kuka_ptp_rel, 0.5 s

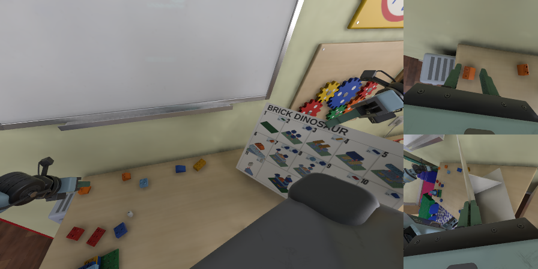R joints 145 117 -90 101 -55 98 -15, 288 -553 320, 43 59 -68, 32 -81 -49, 3. L joints 114 40 -118 78 -100 33 28, 669 268 46, 49 -18 -85, -34 -94 0, 43. Torso joints 427. Base. Camera 177 -40 566, 67 -36 -65, -47 -88 0

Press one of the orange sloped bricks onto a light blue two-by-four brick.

R: GRIP(0.0)
L: PTP_REL {A1 -2.38, A2 -0.71, A3 -0.24, A4 -1.16, A5 -2.50, A6 -1.75, A7 2.18}
